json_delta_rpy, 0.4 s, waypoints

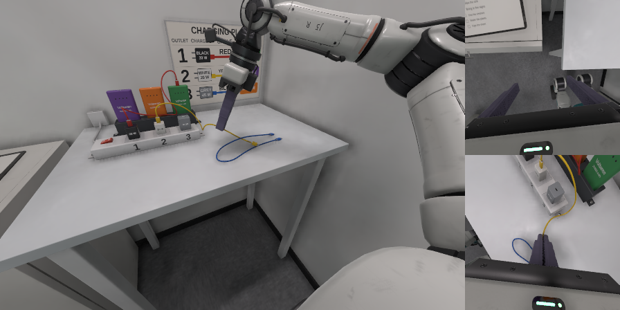R 529 -248 66, 25 24 -94, 69 -72 0, 2. L 400 280 94, 0 0 -100, 0 -100 0, 128. Base. Head -32 34. Camera 145 -47 250, 70 -44 -56, -53 -85 0

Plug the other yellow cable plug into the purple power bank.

{"right": {"position": {"x": -1.0, "y": 36.0, "z": 30.0}, "rotation": {"roll": 9.9, "pitch": -9.9, "yaw": 10.5}, "grip": 0.00}, "left": {"position": {"x": 0.1, "y": 0.0, "z": -0.1}}, "base": {"forward": 0.2, "left": 0.0, "turn_left": 0.0}, "head": {"pan": -0.6, "tilt": -0.3}}
